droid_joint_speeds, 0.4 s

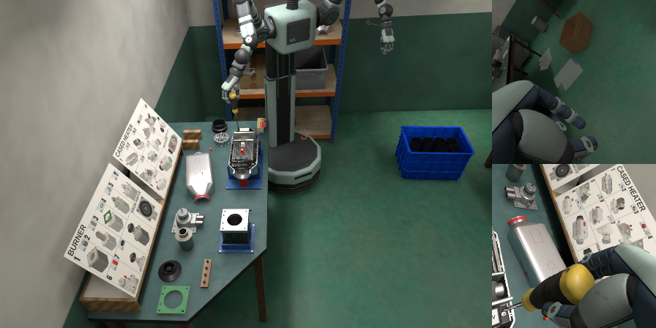R joints 153 26 -13 96 43 -17 31, 471 -529 1133, 7 6 -100, 15 -99 -5, 22, tips 19 19 104, 20 58 106, 5 50 103, -8 36 47. L joints 170 20 -24 121 -13 -16 -42, 456 327 1151, -1 2 -100, -95 30 1, 5, tips 13 -26 104, 13 -52 106, 5 -36 63, -9 -34 56. Torso joints 821. Base. Camera 1854 -951 2060, -70 23 -68, 38 92 -7

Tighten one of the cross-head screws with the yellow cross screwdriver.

[0.37, 0.31, -0.30, 0.11, -0.91, 0.15, -1.59, 0.92, -0.010, -0.002, 0.001, 0.000, 0.000, 0.000, -0.001, 0.003, 0.001, 0.000, 0.000, 0.000, -0.03, -0.01, 0.03, -0.02, 0.01, 0.00, 0.02, 0.93, 0.000, 0.000, 0.000, 0.000, 0.000, 0.000, 0.000, 0.000, 0.000, 0.000, 0.000, 0.000, 0.000, 0.000, 0.000, 0.000]
